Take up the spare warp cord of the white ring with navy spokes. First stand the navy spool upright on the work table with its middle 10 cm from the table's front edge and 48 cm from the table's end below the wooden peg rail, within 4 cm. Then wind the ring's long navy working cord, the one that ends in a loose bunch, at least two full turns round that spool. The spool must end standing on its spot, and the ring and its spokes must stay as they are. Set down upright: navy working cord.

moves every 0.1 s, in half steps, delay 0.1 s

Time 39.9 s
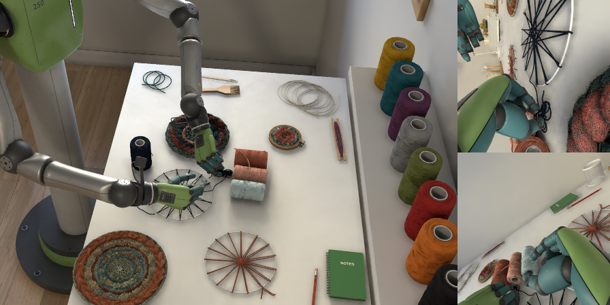C547 R491815520553531579583500444012t515528625i515566626m506543574r490540566l479539560e366803524 L508844555565574485522500597001t515465624i516441626m506457575r490460566l478461560e475778664

Lt500496500i501506499
Lt500496500i501506499
Li501506499
Lt499496500
Lt499495500i500505499
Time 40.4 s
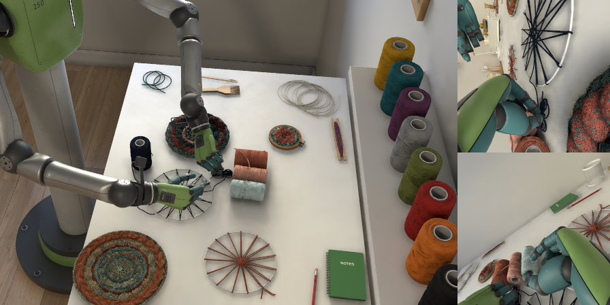C547 R491815520553531579583500444012t515528625i515566626m506543574r490540566l479539560e366803524 L508844555565574485522500597000t515461625i517448626m506457575r490460566l478461560e475778664

Lt499494500
Lt501494498i501505498m500500499
Lt501486495i502511496m500500497r500500497l501499498
Lt502479493i503517493
Lm500500497r500500497l501500497
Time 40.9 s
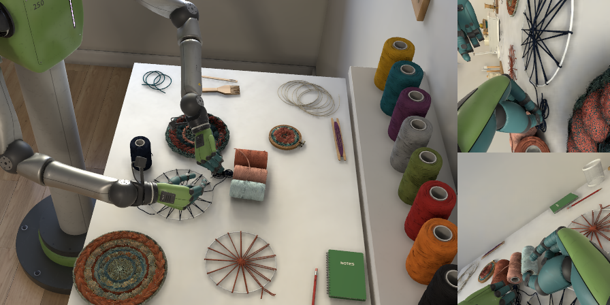C547 R491815520553531579583500444012t515528625i515566626m506543574r490540566l479539560e366803524 L508844555565574485522500597000t514461625i517452625m506457574r490460566l479461559e475777664

Lm500500497r500500497l500500498
Lm500500497r500500497l500500498
Lm500500497r500500497l500500498
Lm500500497r500500497l501499498
Lm500500497l501499498
Lm500500497r500499497l500499498
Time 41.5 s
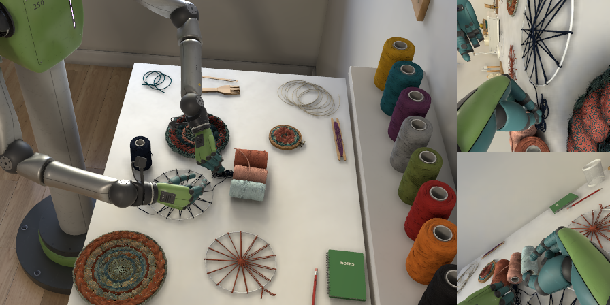C547 R491815520553531579583500444012t515528625i515566626m506543574r490540566l479539560e366803524 L508844555565574485522500597000t512460626i518452624m506457567r490460559l479460554e475777664

Lm500500497l500500498
L500498500l500500498
L498492501m500499498r499499499l500499498
L498486501r499499499
L496476501m500499499
L496468500m500499499r500499499e514480508
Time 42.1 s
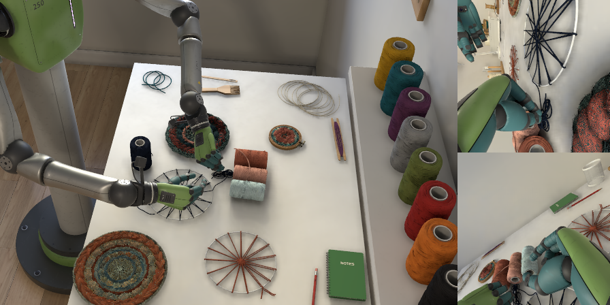C547 R491815520553531579583500444012t515528625i515566626m506543574r490540566l479539560e366803524 L508842555565574485522500597000t512460626i518452624m506456563r490458557l478458551e476777664

L494456500r500498499e516474509
L494448500t503497499i499497501m500500502r500499501l500500501e517472511
L492444501m500501506r500501505l501502504
L494450500m500501508r500502507l501502506
L496472500t503492497i501505498
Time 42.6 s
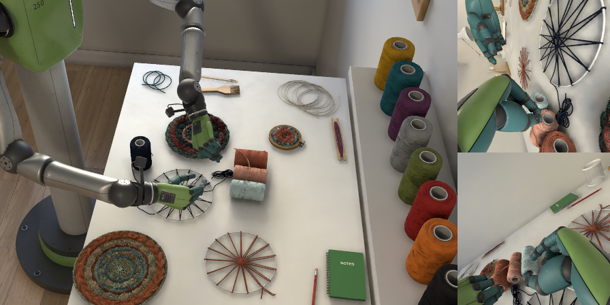C547 R491815520553531579583500444012t515528625i515566626m506543574r490540566l479539560e366803524 L506829555565574485522500597000t513460625i517448626m506456566r490458559l479460553e480770667

Lt502494498i500504499
Lt502494498
Lt502493498i501505498r500500499
Lt502494498i501505498m500500499l500500499
hold
L500502500r500500499
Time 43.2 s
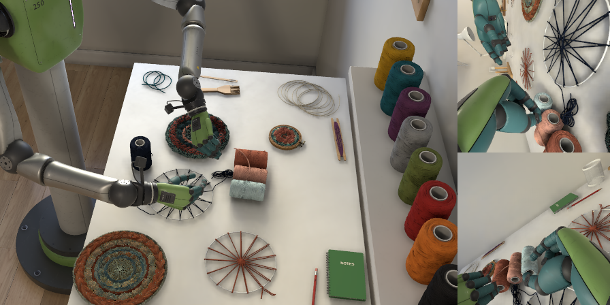C547 R491815520553531579583500444012t515528625i515566626m506543574r490540566l479539560e366803524 L505827555565574485522500597000t513459625i517449625m506456571r490459562l479460557e480769667

L501510502t502498499i500501500m500500501r500500501l500500501
L501520502t502505499i500494500m500500503r500500502l500500502
L501530502t501509499i499490500m500500504l501501503
L501538502t501508500r500500502
L503544501r500500502l500500502
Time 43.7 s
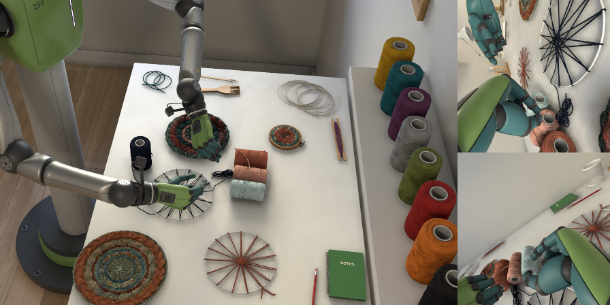C547 R491815520553531579583500444012t515528625i515566626m506543574r490540566l479539560e366803524 L506831555565574485522500597000t515463624i517444625m506456572r490459564l478461558e479771667

L503542501l500500501
L501524502r500501501
L498508501
hold
hold
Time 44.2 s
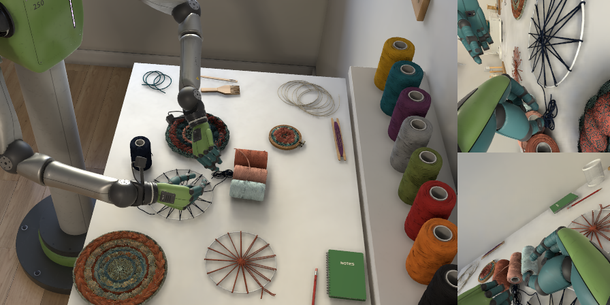C547 R491815520553531579583500444012t515528625i515566626m506543574r490540566l479539560e366803524 L506839556565574485522500598006t515468624i516438626m506456574r490460566l479461560e477775666

L503506501t500497500i500502500
L503514501t501496499i500503499
L503520503t500498500i500501500
L503522503t500496499i500503499
L505522502t501492498i501508498m500500498r500499498l500499498
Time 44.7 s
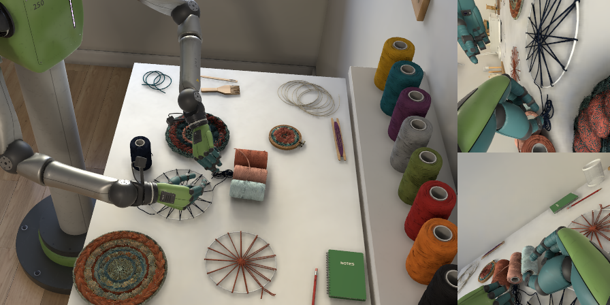C547 R491815520553531579583500444012t515528625i515566626m506543574r490540566l479539560e366803524 L506841556565574485522500597002t515465624i516441625m506456574r490460566l479461560e476776665

L506518500t500499500i500501500m500501500r500500501l501500500
L504510499t501496499i501503499m500500499r500500499l500500499
Lt499505502i499495502m500500501r500500501l500500501
L500500500m500500501
Lr500500501
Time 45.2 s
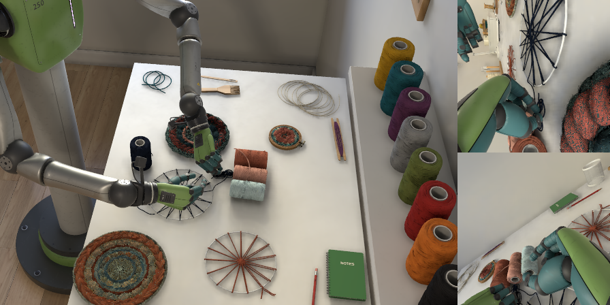C547 R491815520553531579583500444012t515528625i515566626m506543574r490540566l479539560e366803524 L507845556565574485522500597000t516461623i517444624m506456573r490460565l479461559e475778665

Lt500502500i499498500
hold
L502502499
L502504499
L502504499
L502506499
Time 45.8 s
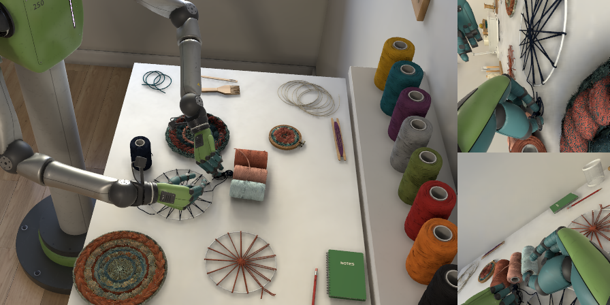C547 R491815520553531579583500444012t515528625i515566626m506543574r490540566l479539560e366803524 L508845556565574485522500597002t515465624i516441625m507456574r490460566l478461560e475778664

L502506499
L500500500
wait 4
Li499499501
Lt500499500i500499501
Lt500495500i500504500
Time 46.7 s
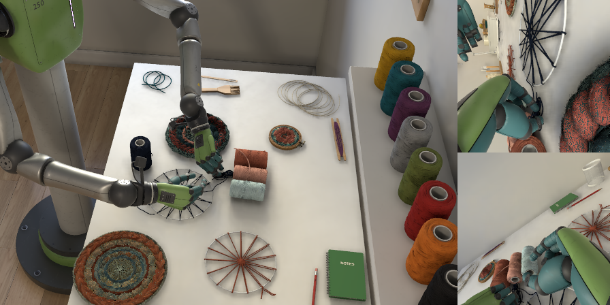C547 R491815520553531579583500444012t515528625i515566626m506543574r490540566l479539560e366803524 L508845556565574485522500597002t515465624i516441626m507456574r490460566l478461560e475778664

Li501506500
Lt500495500i501506500
Lt500495500i501507499
Lt500496500i501508498
Lt500495500i501507498
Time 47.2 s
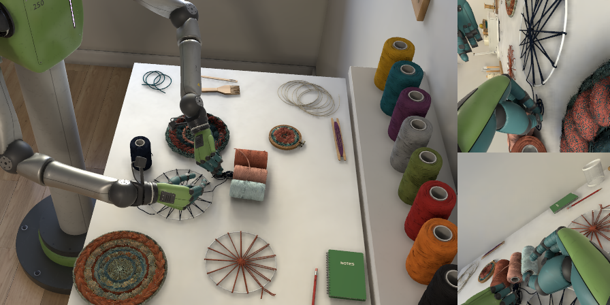C547 R491815520553531579583500444012t515528625i515566626m506543574r490540566l479539560e366803524 L508845556565574485522500597000t515459625i516446626m507456574r490460566l478461560e475778664

Lt500495500
Lt500494499
Lt501494498i501507498
Lt501488495i502513495m500500497r500500497l501500498
Lt502482492i503519492
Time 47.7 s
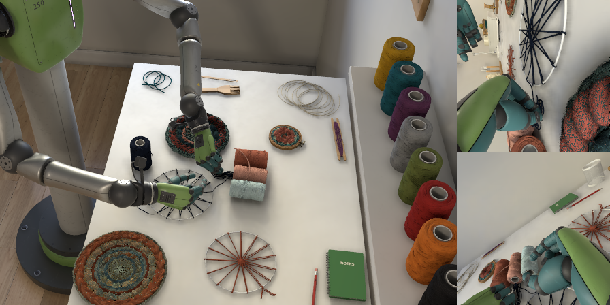C547 R491815520553531579583500444012t515528625i515566626m506543574r490540566l479539560e366803524 L508845556565574485522500597000t515458625i516447626m507456574r490460566l478461560e475778664

Lm500500497r500500497l501500497
Lt502483493m500500497r500500497l501500497
Li501518492m500500497r500500497
Lm500500497r500500497l500500498
Lm500500497r500500497l500500498
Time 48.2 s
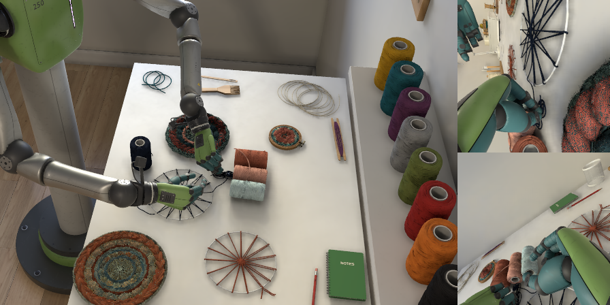C547 R491815520553531579583500444012t515528625i515566626m506543574r490540566l479539560e366803524 L508845556565574485522500597000t514457624i518449626m507456569r490460561l479461555e475778664

Lm500500497l500500498
Lm500500497r500499497l500499498
L500500500m500500497l500499498
L500494500
L498488501m500499498r499499499l500499499
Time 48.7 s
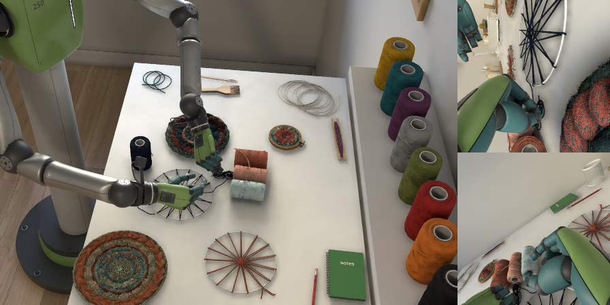C547 R491815520553531579583500444012t515528625i515566626m506543574r490540566l479539560e366803524 L508845556565574485522500597000t514457624i517449626m507456564r490459557l479460552e475778664

L498480501l500499499
L497474499r500499499
L496468500r500498499l500499499
L494464502
L494458500t503484494i503516493
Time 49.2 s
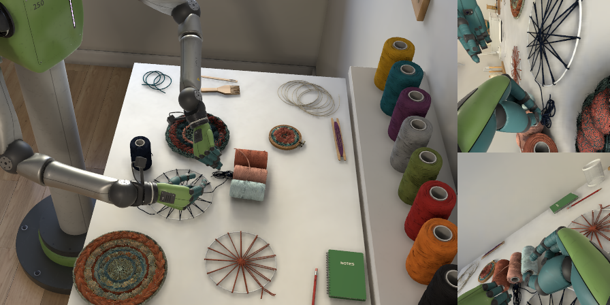C547 R491815520553531579583500444012t515528625i515566626m506543574r490540566l479539560e366803524 L507839556565574485522500597000t514457624i517449626m507455563r490458556l478458551e476775666

L496466500
Li503517493
L500498500t502487495i502514495m500499499r500499499
Lt502496498i501505498m500499498
Lt501497499i501504499m500500501r500501501l501501501
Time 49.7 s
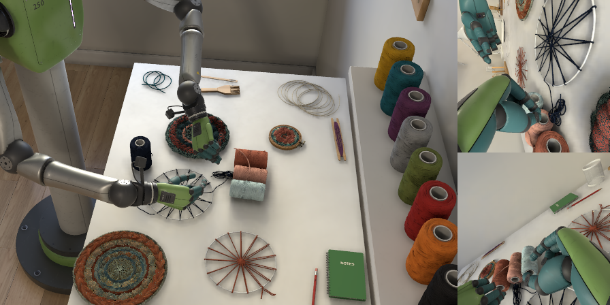C547 R491815520553531579583500444012t515528625i515566626m506543574r490540566l479539560e366803524 L506833556565574485522500598000t514457624i516448626m507455563r490456555l478458551e478773667

Lt501498499i501502500m500501505r500502504l501502503
Lt501498499i500499500m500502508r500502506l501502505
Lt501495498i500502499r500502506l500501505
Lt501495498i500502499
Lt500497499i500499500m500500502l500500502
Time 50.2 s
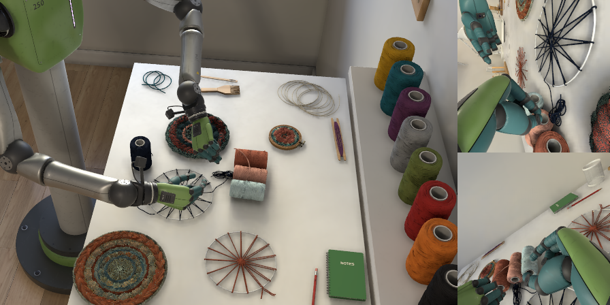C547 R491815520553531579583500444012t515528625i515566626m506543574r490540566l479539560e366803524 L506833556565574485522500597000t514461625i517450625m507456569r490459562l478460556e478773667

Lm500500503r500500502l501501502
hold
hold
Lr500500501
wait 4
Lm500500501
hold
Li500498501
hold
Li500499500
L502502499500502500500t501496498i501501499m500500499
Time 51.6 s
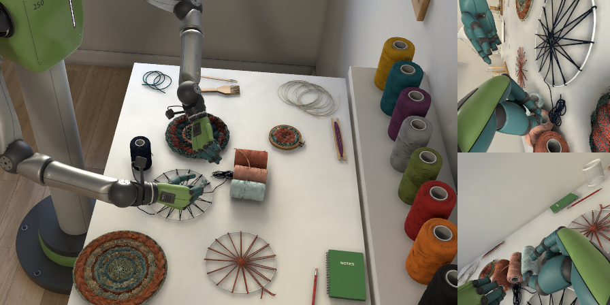C547 R491815520553531579583500444012t515528625i515566626m506543574r490540566l479539560e366803524 L506833556565574485522500597000t514461624i518449626m506457573r490460565l479461558e478773667

L504508500500504500500t501500499i500497500m499500500l500500501
L508518499500508500500t500506499i499490501m500500501r500500501
L511528500500514500500t500509500i499485502l500500501
L512532498500518500500i498485501r500500501
L513532499498516501500t501504500i498489500
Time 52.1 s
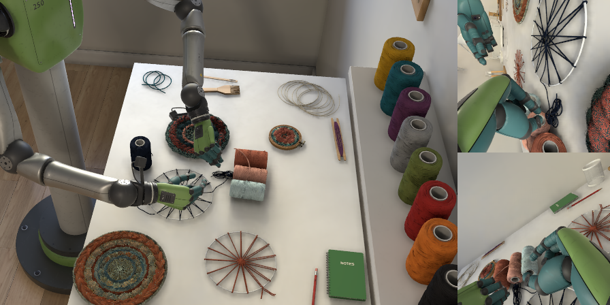C547 R491815520553531579583500444012t515528625i515566626m506543574r490540566l479539560e366803524 L507837555564574481529500596000t514465624i517445627m506457574r490460565l479461559e479772667

L512526498498510501500i499497498
L508520499500506500500t501499500i500501498
L506514498i500502499
L506512498i499501500
L504510499
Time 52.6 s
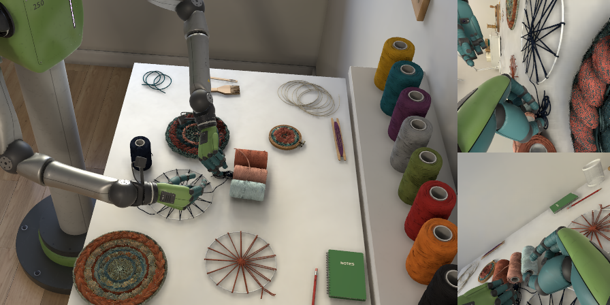C547 R491815520553531579583500444012t515528625i515566626m506543574r490540566l479539560e366803524 L510843555562574475537500593007t515469624i516438625m507456574r490460566l479461559e480770664

L502506499t500499500
hold
hold
Lt500501501i500502500
Lt500497501i501506500
Lt500496500
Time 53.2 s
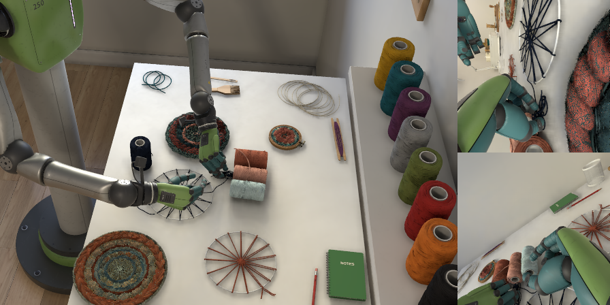C547 R491815520553531579583500444012t515528625i515566626m506543574r490540566l479539560e366803524 L511845554562574475537500593006t515468624i515438626m507456574r490460566l479461559e480771663

Lt500494500i501506500
Lt500494500i501507500
Li501506499
Lt500495500i501507499
Lt500493499i501506498
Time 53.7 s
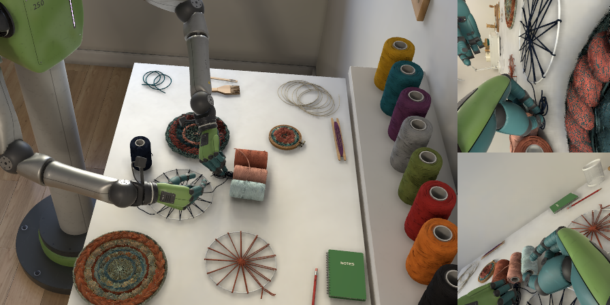C547 R491815520553531579583500444012t515528625i515566626m506543574r490540566l479539560e366803524 L511845555562574475537500593000t515462625i516446626m507456574r490460566l479461559e480771663

Lt500492499
hold
Lt500494498i500505499
Lt501490496i501510497m500500498r500500498l500500498
Lt501488495i502513495m500500497r500500497l501500497
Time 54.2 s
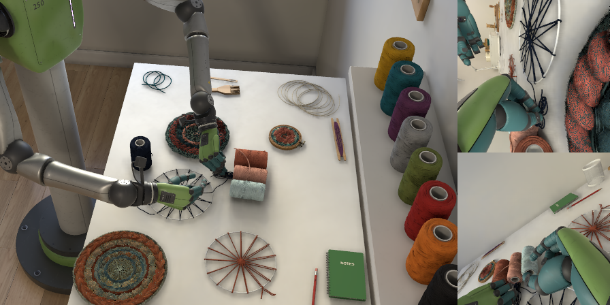C547 R491815520553531579583500444012t515528625i515566626m506543574r490540566l479539560e366803524 L511845555562574475537500593000t515459625i517446626m507456574r490460566l479461559e480771663

Lm500500497
Li502511496m500500497r500500497l501499497
Lm500500497r500500497
Lm500500497l500500498
Lm500500497r500500497l500500498
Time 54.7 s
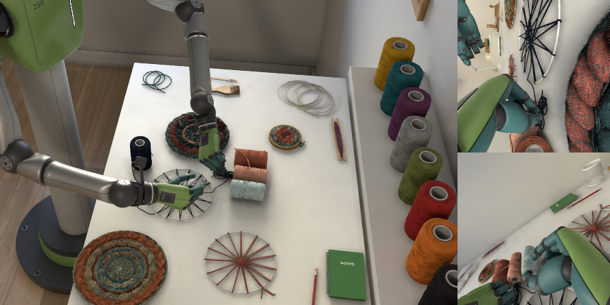C547 R491815520553531579583500444012t515528625i515566626m506543574r490540566l479539560e366803524 L511845555562574475537500593000t515458624i517449626m507456570r490460561l479460555e480771663

Lm500500497l500500498
Lm500500497r500499497l500499498
Lm500500497l500499498
Lm500500497
Lm500499498r499499499l500499499
Lr499499499
Lm500499499l500499499
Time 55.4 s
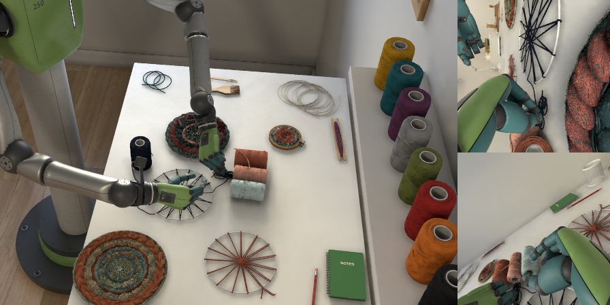C547 R491815520553531579583500444012t515528625i515566626m506543574r490540566l479539560e366803524 L511845555562574475537500593000t515458624i517449626m507456563r490458557l478459551e480771663

Lr500499499
L500498500
L500494500r500499499
L498488501
L496484500
L496478500
L496474500
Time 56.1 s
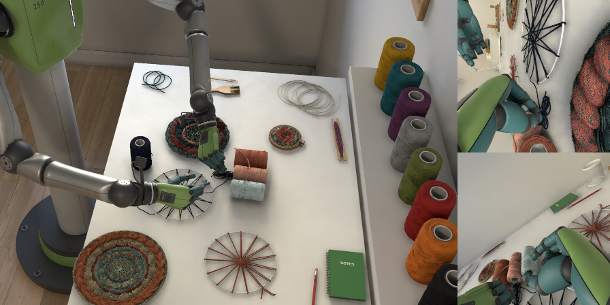C547 R491815520553531579583500444012t515528625i515566626m506543574r490540566l479539560e366803524 L510843555562574475537500593000t515458624i517449626m507455563r490457556l478458551e480770664

L494468500
L494464500
L494462500
L492462501
L494472500
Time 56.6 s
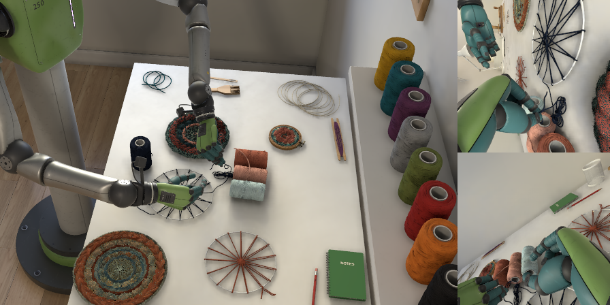C547 R491815520553531579583500444012t515528625i515566626m506543574r490540566l479539560e366803524 L508834555562574475537500593000t515458624i517449626m507455563r490457556l478458551e482765666

L498488501
hold
L500500500
hold
R489496498502502499500 L497490497500504500500
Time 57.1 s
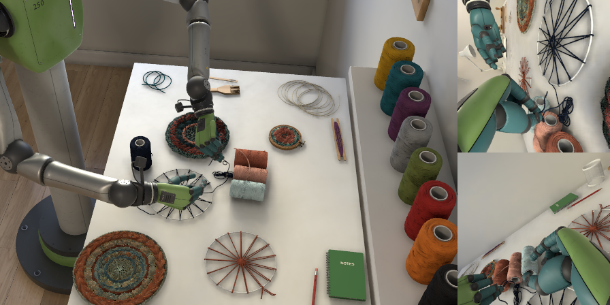C547 R491815520553531579583500444012t515528625i515566626m506543574r490540566l479539560e366803524 L508830555562574475537500593000t515458624i517449626m507455563r490457556l478458551e483763668

R474490493503506497500 L492476497497508499500
R454482488504512494500 L487456494497514497500
R440474485506518493500 L483444494495518498500
R431472484506518493500 L482434492495520498500
R430472484507518491500 L479432491495522498500
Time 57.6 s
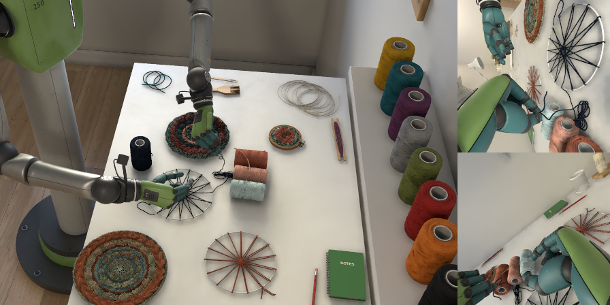C547 R480810517563526573576499435012t514528625i515566626m506543574r490540566l479539560e355806526 L504819553560572466548502588000t515458624i517449626m507455563r490457556l478458551e486756669

R428474491507520491500 L479432491495522498500
R428476502509520490500 L477436492495522498500e517414493
R425478512509522490500 L475432490494524496500
R426482520509522490500 L470430488494528496500
R431484531508520488500 L465430488492530497500
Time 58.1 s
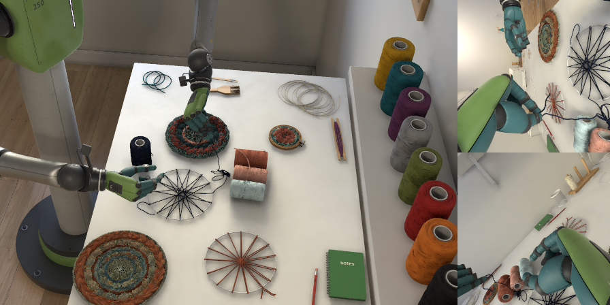C547 R461803516578516561562498421012t514528625i515566626m506543574r490540566l479539560e332809535 L497800550553568449566505575000t515458624i517449626m507455563r490457556l478458551e490735668

R433488539508520488500 L463428487492532497500
R436492544507522491500 L461432487492534497500
R436492546507522491500 L461430487492534495500
R457492532506514493500e457488560 L461432487493534494500e478420470
R484498513e480492514 L460432485494534496500e480444482
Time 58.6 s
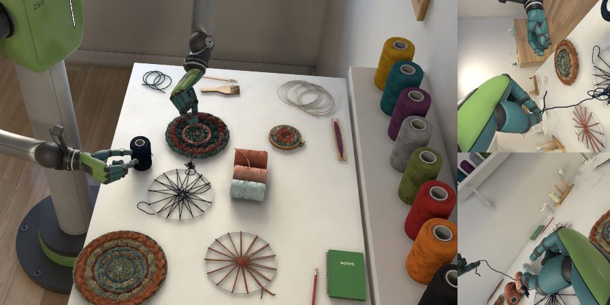C547 R443800526590505544544499410012t514528625i515566626m506543574r490540566l479539560e315810561 L486780546537560429586506550000t515458624i517449626m507455563r490457556l478458551e488703658

Re494498496 L459434484492534497500e485458489
L458434486492534495500e486468492
L458432486492536495500e490478495
L462432485492534497500e495488498
L461430483492534497500e499496496
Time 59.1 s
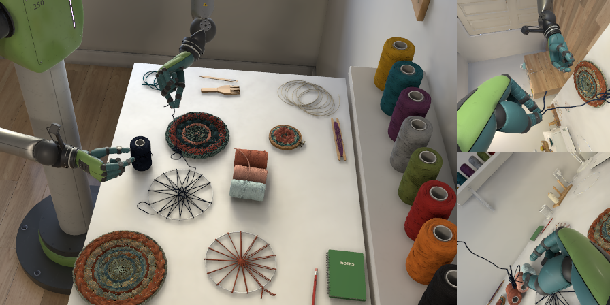C547 R442800526590504544544500410012t514528625i515566626m506543574r490540566l479539560e312809562 L473762541514553417598504519000t515458624i517449626m507455563r490457556l478458551e484692656

L459430484492534495500e496492491
L464434486492528495500e490482487
L467438487492522497500
L472444489496516500500
L478452493498508501500
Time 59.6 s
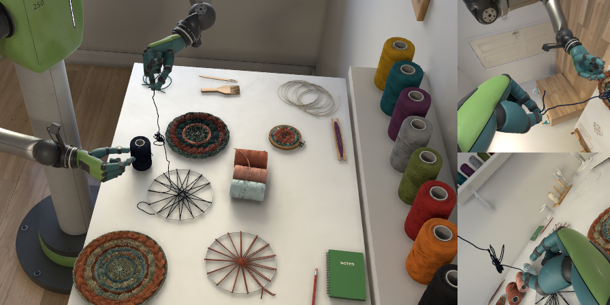C547 R442800526590504544544500410012t514528625i515566626m506543574r490540566l479539560e312809562 L463743538494547412600500493000t515458624i517449626m507455563r490457556l478458551e482688653

L481456495500504500500
L483458494
L485458495
L485458495
L488468496e487480501
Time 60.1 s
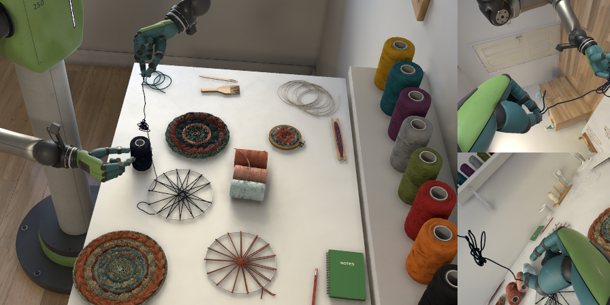C547 R442800526590504544544500410012t514528625i515566626m506543574r490540566l479539560e312809562 L458731536492547412600500491000t515458624i517449626m507455563r490457556l478458551e478682653

Le492488501
hold
hold
hold
hold
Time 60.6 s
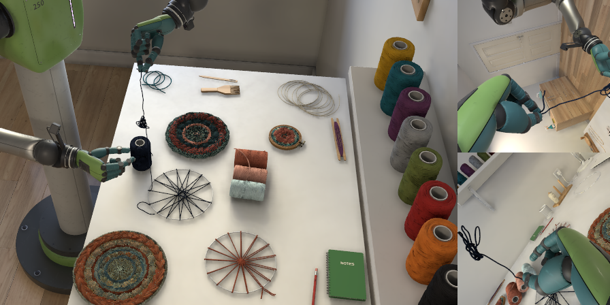C547 R442800526590504544544500410012t514528625i515566626m506543574r490540566l479539560e312809562 L457729536492547412600500491000t515458624i517449626m507455563r490457556l478458551e477679653

hold
hold
hold
hold
hold
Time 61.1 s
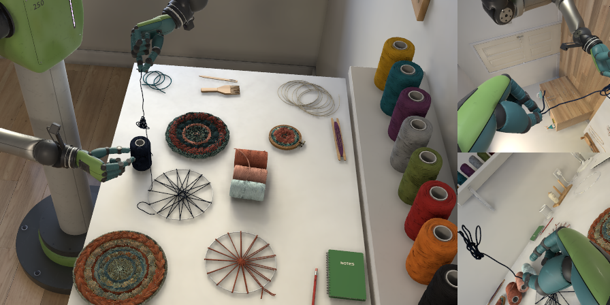C547 R442800526590504544544500410012t514528625i515566626m506543574r490540566l479539560e312809562 L457729536492547412600500491000t515458624i517449626m507455563r490457556l478458551e477679653

hold
hold
hold
hold
hold
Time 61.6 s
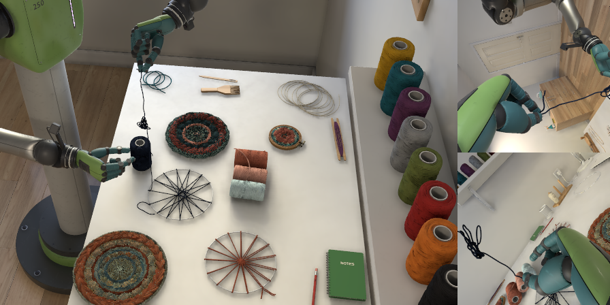C547 R442800526590504544544500410012t514528625i515566626m506543574r490540566l479539560e312809562 L457729536492547412600500491000t515458624i517449626m507455563r490457556l478458551e477679653

hold
hold
hold
hold
hold
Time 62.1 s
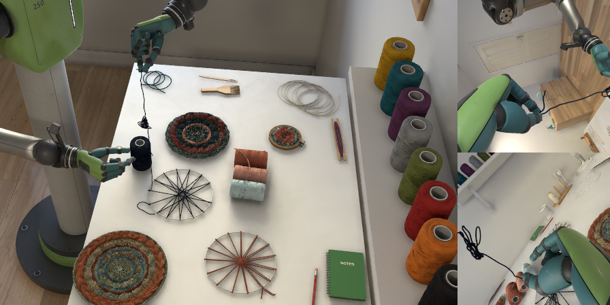C547 R442800526590504544544500410012t514528625i515566626m506543574r490540566l479539560e312809562 L457729536492547412600500491000t515458624i517449626m507455563r490457556l478458551e477679653

hold
hold
hold
hold
hold
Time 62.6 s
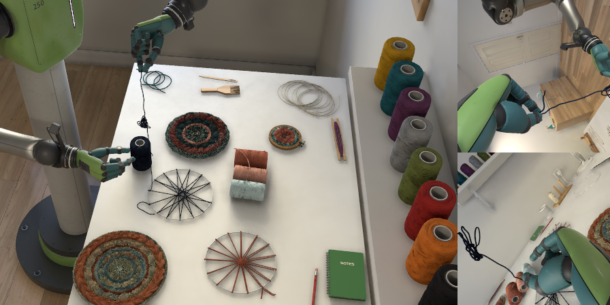C547 R442800526590504544544500410012t514528625i515566626m506543574r490540566l479539560e312809562 L457729536492547412600500491000t515458624i517449626m507455563r490457556l478458551e477679653

hold
hold
hold
hold
hold
hold
